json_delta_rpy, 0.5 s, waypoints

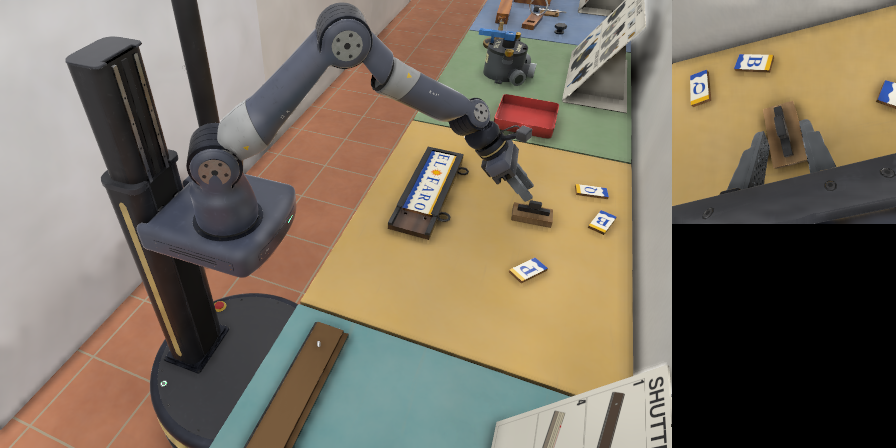R 697 275 82, 70 1 -71, 4 -100 2, 36. Base. Camera 635 -730 795, -28 69 -67, 93 37 -1

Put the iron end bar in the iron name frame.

{"arm": {"position": {"x": 16.1, "y": 7.6, "z": -3.9}, "rotation": {"roll": 0.6, "pitch": -0.2, "yaw": 1.5}}}
